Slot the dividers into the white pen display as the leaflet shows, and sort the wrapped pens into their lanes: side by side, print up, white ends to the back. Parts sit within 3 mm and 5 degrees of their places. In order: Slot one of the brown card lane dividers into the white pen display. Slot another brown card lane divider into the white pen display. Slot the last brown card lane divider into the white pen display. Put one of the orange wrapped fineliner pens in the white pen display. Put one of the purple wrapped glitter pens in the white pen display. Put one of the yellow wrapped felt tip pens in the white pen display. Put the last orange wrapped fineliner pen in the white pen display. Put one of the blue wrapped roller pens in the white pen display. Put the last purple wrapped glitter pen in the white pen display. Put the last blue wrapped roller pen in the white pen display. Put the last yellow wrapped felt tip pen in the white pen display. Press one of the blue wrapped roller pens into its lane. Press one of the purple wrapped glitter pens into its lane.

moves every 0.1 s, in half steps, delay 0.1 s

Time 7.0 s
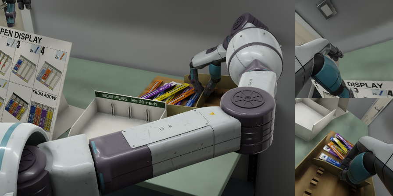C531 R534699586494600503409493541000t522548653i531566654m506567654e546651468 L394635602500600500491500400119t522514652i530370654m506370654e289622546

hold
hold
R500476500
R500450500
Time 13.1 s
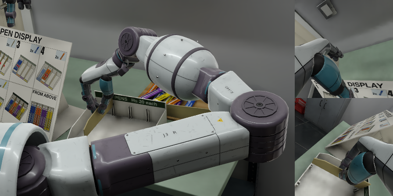C531 R454690553492600500407493536000t522548653i530566654m506567654e549647456 L394635602500600500491500400119t522514652i530370654m506370654e289622546

R499510503
R499512503
R501512502
R501512502
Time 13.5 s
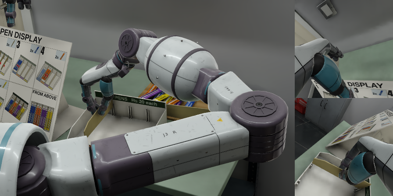C531 R454692554492600500407493535000t522548653i530566655m506567654e549647457 L394635602500600500491500400119t522514652i530370654m506370654e289622546

R501512502
R500512500
R500510500
R500510500
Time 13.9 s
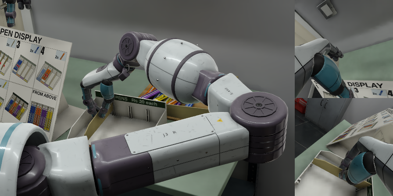C531 R454695554492600500407493535000t522548653i530566655m506567654e549648457 L394635602500600500491500400119t522514652i530370654m506370654e289622546

R500512500e500510500
R500514500
R500514500
R500510500
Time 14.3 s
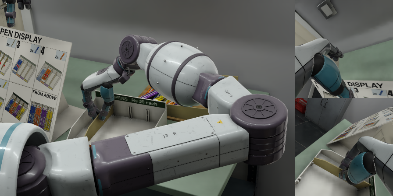C531 R454697554492600500407493535000t522548653i530566655m506566654e549649457 L394635602500600500491500400119t522514652i530370654m506370654e289622546

R500510500
R500512500
R500510500
hold
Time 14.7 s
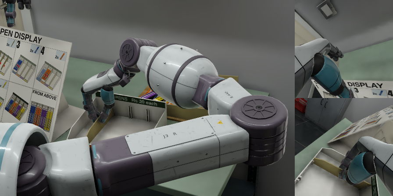C531 R454699554492600500407493535000t522548653i530566655m506566654e549650457 L394635602500600500491500400119t522514652i530370654m506370654e289622546

hold
hold
Rt501508498i500494498m500497499
Rt501500500i500499500m500499500
Rt500499500i500501500m500501500
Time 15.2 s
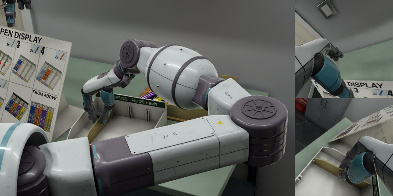C531 R454700554492600500407493535000t522547653i530567655m506567655e549650457 L394635602500600500491500400119t522514652i530370654m506370654e289622546

hold
Rt500500499i500501500m500501500
Rt500499500i500501500m500502500
Rt500495500i500505500m500506500
Rt500492500i500509499m500508500
Rt500494500i500508500m500507500
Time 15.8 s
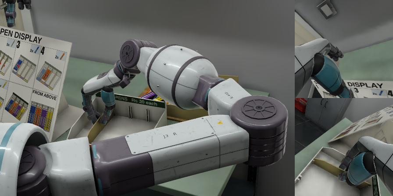C531 R454700554492600500407493535010t522542653i530572655m506573654e549650457 L394635602500600500491500400119t522514652i530370654m506370654e289622546

hold
Ri500501500
hold
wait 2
R500476500
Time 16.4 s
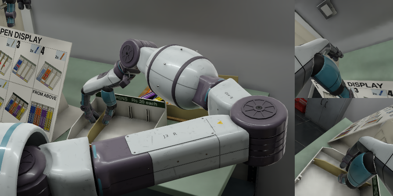C531 R454700554492600500407493535017t522539653i530576654m506577654e549650457 L394635602500600500491500400119t522514652i530370654m506370654e289622546

R503450501t499499500i500502500m500502500
R513422508500506500500
R528414520501514502500
R555434537502528503500
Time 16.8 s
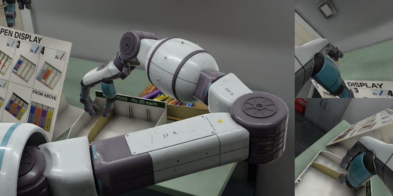C531 R455688555492600501408493538020t521538653i530578654m506578654e549646456 L394635602500600500491500400119t522514652i530370654m506370654e289622546

R580466549502540503500e508504470
R596492558503548505500e508512465
R597500560505548504500e506510467
R595502561505548504500e506506474
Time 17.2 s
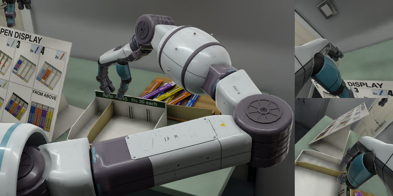C531 R471681565490599505422489562020t521538653i530578654m506579654e551647450 L394635602500600500491500400119t522514652i530370654m506370654e289622546

R594502559507550503500e504506478
R594502559508550502500e504506481
R594502559507550500500
R595502561507548500500
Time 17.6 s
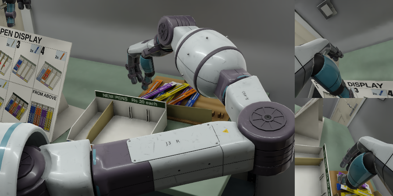C531 R490682578490599511447485584020t521538653i530578654m506579654e551648446 L394635602500600500491500400119t522514652i530370654m506370654e289622546

R594502562509548499500
R594502562509550499500
R592502560509550499500
R592504560508550497500
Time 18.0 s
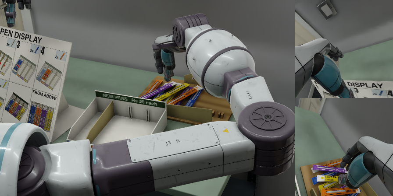C531 R509682591494598518479481596020t521538653i530578654m506579654e551647448 L394635602500600500491500400119t522514652i530370654m506370654e289622546

R592502560509548496500e497500527
R594502562508548494500e495500535
R592502560508548494500e493498539
R584502559507546495500e492492545
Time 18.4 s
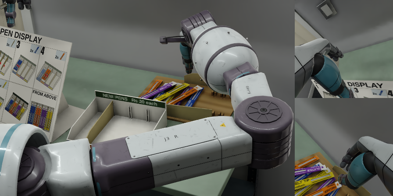C531 R529682603501597523512477597020t521538653i530578654m506579654e550646454 L394635602500600500491500400119t522514652i530370654m506370654e289623546

R576506550507542495500e491494543
R551516535504530495500e488502532
R528526520504516495500
R510522508
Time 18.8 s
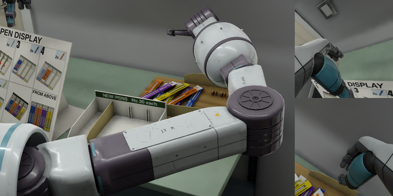C531 R542684612508597525535474590020t521538653i530578654m506579654e548646461 L394635602500600500491500400119t522514652i530370654m506370654e289623546

R503510501
hold
hold
R502520499
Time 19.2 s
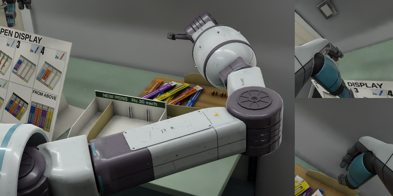C531 R542686613510596526536473589020t521538653i530578654m506579654e548647461 L394635602500600500491500400119t522514652i530370654m506370654e289623546

R502540496
R502552496
R502548496500502500500
R501542497
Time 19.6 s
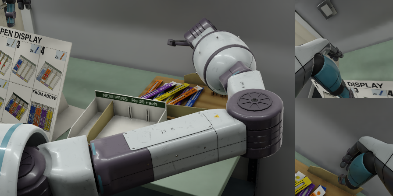C531 R543693612510596525536473589020t521538653i530578654m506579654e548648460 L394635602500600500491500400119t522514652i530370654m506370654e289623546

R499532498
R498518501
hold
hold
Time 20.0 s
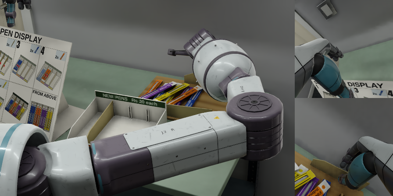C531 R543699612511596525536472589020t521538653i530578654m506579654e548649461 L394635602500600500491500400119t522514652i530370654m506370654e289623546

Rt500501500i500499500m500498500
Rt500505500i500496500m500495500
hold
Ri500496500m500495500
Rt500504500i500496500m500495500
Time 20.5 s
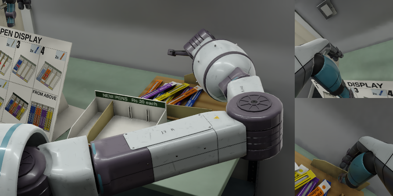C531 R543699612511596525536473589012t521542653i530575654m506574654e548649461 L394635602500600500491500400119t522514652i530370654m506370654e289623546

Rt500504500i500496500m500495500
Rt500504500i500496500m500495500
Rt500504500i500495500m500495500
Rt500504500i500495500m500495500
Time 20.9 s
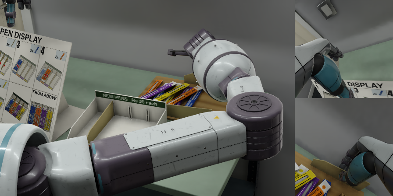C531 R543699612511596525536473589003t521546653i530570655m506569655e548649461 L394635602500600500491500400119t522514652i530370654m506370654e289623546

Rt500499500i500495500m500500499
Rt500504499i500499499m500498499
Rt501511496i499495497m500497498
Rt502518494i499492496m500494498
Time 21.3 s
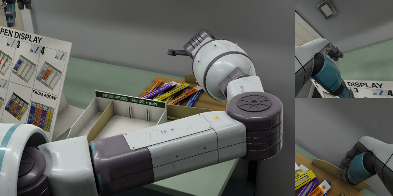C531 R543698612511596525536473589001t521546653i530567655m506567654e548649461 L394635602500600500491500400119t522514652i530370654m506370654e289623546

Rt502518493i499490496m500494497
Rt502516494
hold
hold
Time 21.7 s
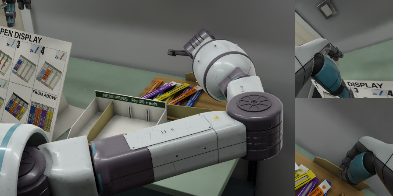C531 R543699612511596525536473589000t521549653i529567654m505566654e548649461 L394635602500600500491500400119t522514652i530370654m506370654e289623546

R500476500
R500450500
R500426500e498486501
R499420498500498500500e498488501
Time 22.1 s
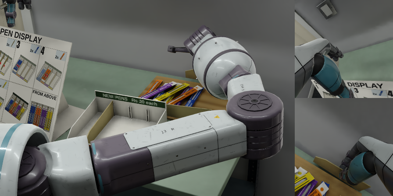C531 R543692612510596525536472589000t521549653i529567654m505566654e548647460 L394635602500600500491499400119t522514652i530370654m506370654e289623546

R489418491498494501500
R476426480497486499500
R452452458496470501500
R428480438494456502500
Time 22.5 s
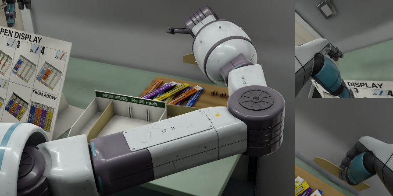C531 R539677609509596525530473592000t521549653i529567654m505566654e549645457 L394635602500600499491499400119t522514652i530370654m506370654e289622546

R417496426492448503500
R413500424492446503500
R412500425492446503500
R413502426492446503500
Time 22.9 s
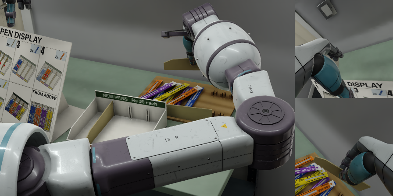C531 R522676594501597522496478597000t521549653i529567654m505566654e551647445 L394635602500600500491500400119t522514652i530370654m506370654e289622546

R413500426491446501500
R411500428491446501500t501516495
R410500426490446500500e504508485
R410500426490446500500e504508492
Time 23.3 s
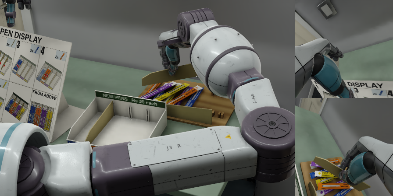C531 R504676579494598517460482590000t521549653i529567654m505566654e552648440 L394635602500600499491499400119t522514652i530370654m506370654e289622546

R410502426492446498500
R411502428492446498500
R410502426492446498500
R411500428492446498500
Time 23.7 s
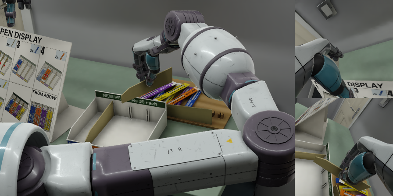C531 R486676563493599510429487569000t521549653i529567654m505566654e552648440 L394635602500600500491499400119t522514652i530370654m506370654e289622546

R415500430493448497500
R424502438493454497500
R445506455493466497500
R467510474496480498500
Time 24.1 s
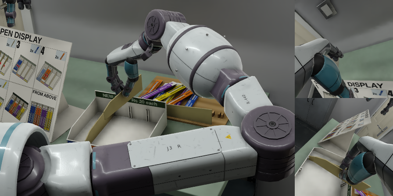C531 R470676549493600505410492542000t521549653i529567654m505566654e552646443 L394635602500600500491499400119t522514652i530370654m506370654e289622546

R487510487
R495506496498498501500
hold
hold
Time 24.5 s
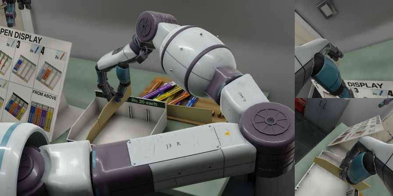C531 R467677547494600503407493537000t521549653i529567654m505566654e552646444 L394635602500600500491500400119t522514652i530370654m506370654e289622546

R499512503499494503500
R499526503499488503500
R499534503499490503500t500516494
R498534501500494500500e502512503
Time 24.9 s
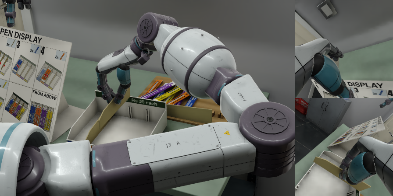C531 R467680547492600503406492532000t521549653i529567654m505566654e552647445 L394635602500600500491500400119t522514652i530370654m506370654e289622546

R500532500
R500526500500498500500
R500514500
hold
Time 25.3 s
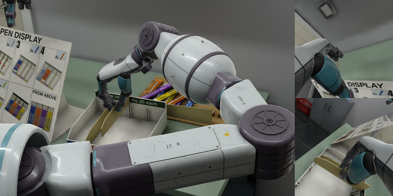C531 R467686547492600502405491530000t521549653i529567654m505566654e552649445 L394635602500600500491500400119t522514652i530370654m506370654e289623546

hold
hold
R503502501
R504502502
R504502502
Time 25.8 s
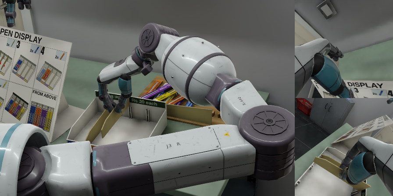C531 R467687547492600502405491530000t521549653i529567654m505566654e552649445 L394635602500600500491500400119t522514652i530370654m506370654e289623546

hold
hold
hold
R500506500498500501500
R503512501
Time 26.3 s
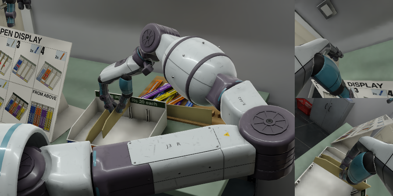C531 R468687548491600502405491530000t521549653i529567654m505566654e552649445 L394635602500600500491500400119t522514652i530370654m506370654e289623546

R503516501498500501500
R501514502
hold
hold
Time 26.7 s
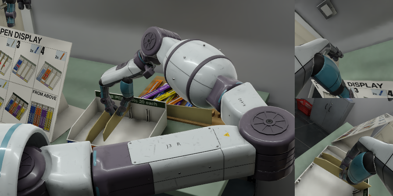C531 R468690548491600501405491530000t521549653i529567654m505566654e552649445 L394635602500600500491500400119t522514652i530370654m506370654e289623546

hold
R501504502
R501508502497500499500
R501512502
R501512502
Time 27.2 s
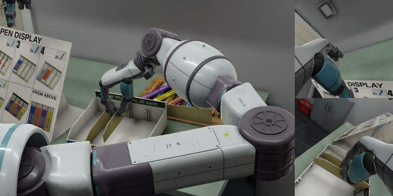C531 R468691548491600500405491530000t521549653i529567654m505566654e552649445 L394635602500600500491500400119t522514652i530370654m506370654e289623546

R501512502498500501500
R501512502
R501512502
R501512502
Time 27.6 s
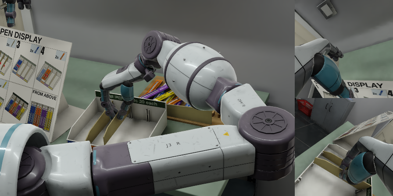C531 R468693548491600500405491530000t521549653i529567654m505566654e552650445 L394635602500600500491500400119t522514652i530370654m506370654e289623546

R501512502
R501512502
R501512502
R500500500
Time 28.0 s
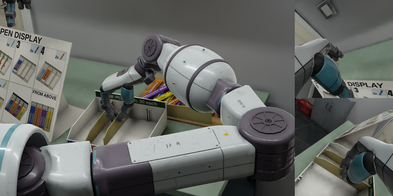C531 R468695548491600500405491530000t521549653i529567654m505566654e552650445 L394634602500600500491500400119t522514652i530370654m506370654e289623546

R501498502
hold
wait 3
R499498503
R499492503503502498500
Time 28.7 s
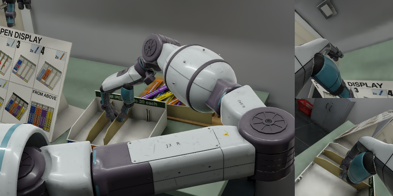C531 R468695548491600500405491530000t521549653i529567654m505566654e552650445 L394635602500600500491500400119t522514652i530370654m506370654e289623546

R500484500507504495500
R499478498509504496500t499515495m501493497
R498478497509504496500
R499486498
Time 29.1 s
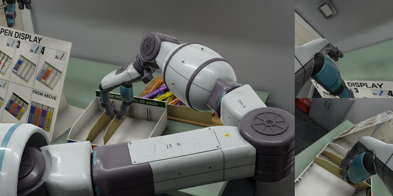C531 R468692548493600504406492532000t521549653i529567654m505566654e552649443 L394635602500600500491500400119t522514652i530370654m506370654e289623546

hold
hold
hold
R501504502497500499500
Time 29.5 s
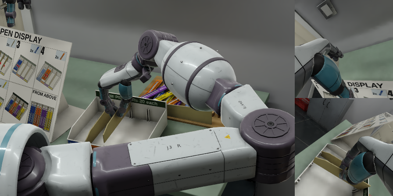C531 R468691548494600506406492533000t521549653i529567654m506566654e552649443 L394635602500600500491500400119t522514652i530370654m506370654e289623546

R502506503494500499500
R502510503
R501512502t500516494i500491497
R501512502
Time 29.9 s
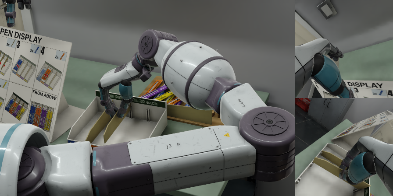C531 R468692548494600503406493533000t521549653i529567654m506566654e552649444 L394635602500600500491500400119t522514652i530370654m506370654e289623546

R501512502
R501512502
R500512500
R500512500
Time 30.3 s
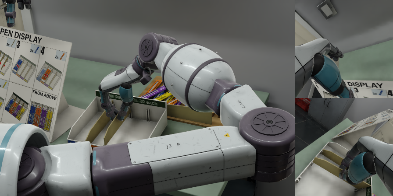C531 R468694548494600503406493533000t521549653i529567654m506566654e552650444 L394635602500600500491500400119t522514652i530370654m506370654e289623546

R500514500
R501514502
R500500500
R501498502
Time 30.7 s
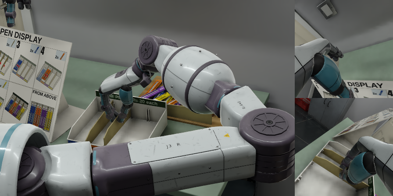C531 R468696548494600503406494533000t521549653i529567654m506567655e552650444 L394635602500600500491500400119t522514652i530370654m506370654e289623546

R501496502500500500500
hold
hold
hold
R500492500505502497500
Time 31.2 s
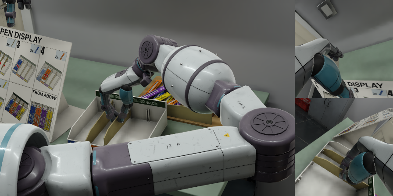C531 R468695548494600503406494533000t521549653i529567654m506567655e552650444 L394635602500600500491500400119t522514652i530370654m506370654e289623546

R498482501509504496500t500515494m501492495
R497476499512504496500
R499480498509504496500
R499488498505502497500
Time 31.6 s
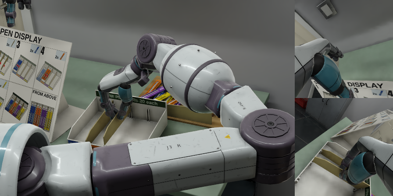C531 R468692548497600509406494535000t521549653i529567654m506566654e552649441 L394635602500600500491500400119t522514652i530370654m506370654e289623546

hold
R501500502
hold
hold
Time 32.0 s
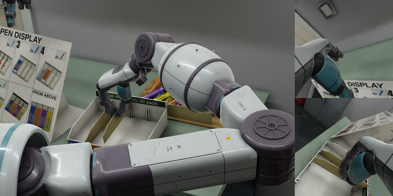C531 R468691548498599510407494535000t521548653i529567654m506566654e552649441 L394635602500600500491500400119t522514652i530370654m506370654e289623546

R502502503496500501500
R503506505491498504500
R502510506492498503500
R501512504496500501500
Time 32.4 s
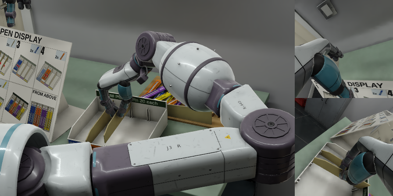C531 R468692548496600506406494534000t521548653i529567654m506566654e552649443 L394635602500600500491500400119t522514652i530370654m506370654e289623546

R501512502
R502510499
R500512500
R501512502
